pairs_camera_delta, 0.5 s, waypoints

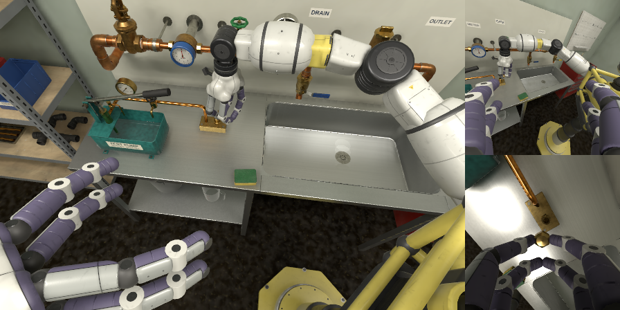R -26 -177 1067, -1 54 84, 60 -67 43, 28, tips 29 -27 234, 29 26 233, -29 10 228, -29 -10 228. L -138 92 384, 65 -32 69, 75 40 -53, 202, tips 29 117 235, 29 -117 234, -29 -117 234, -29 117 234. Camera 965, 1 -53 -85

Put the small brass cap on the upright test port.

R: position x=+3 y=-5 z=+5 rotation rx=+0.7 ry=+0.4 rz=+0.2 grip=-15 thumb thumb_x=+0 thumb_y=+23 thumb_z=-9 index index_x=+0 index_y=-31 index_z=-13 middle middle_x=+0 middle_y=-14 middle_z=-6 ring ring_x=+0 ring_y=+14 ring_z=-6 | L: position x=+0 y=+0 z=+0
